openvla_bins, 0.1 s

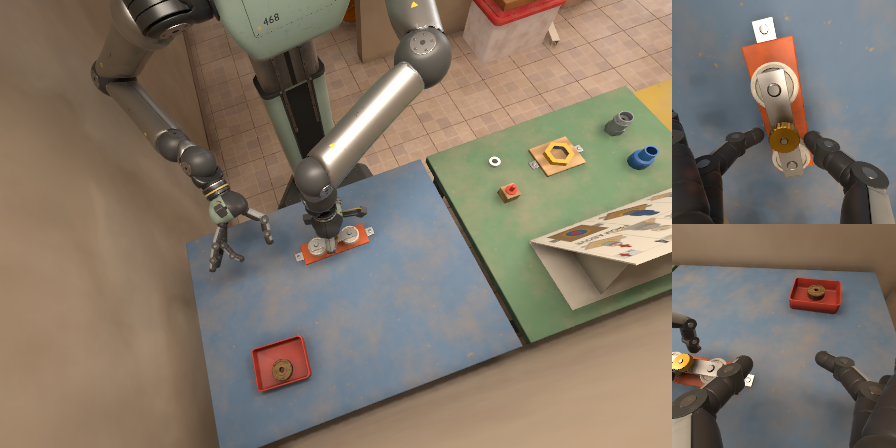R -201 57 828, 49 85 20, -85 52 -13, 62, tips 0 -41 145, 23 102 129, 0 39 146, -23 99 132. L -10 32 904, 11 40 91, 5 91 -41, 39, tips 0 29 145, 23 -101 131, 0 -28 147, -23 -103 129. Base. Camera 903, -11 -39 -91

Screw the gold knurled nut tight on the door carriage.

128 128 128 128 128 128 128 128 128 128 128 128 128 128 128 128 128 128 128 128 128 128 123 111 89 80 128 128 128 128 128 128 128 128 128 128 128 128 128 128 128
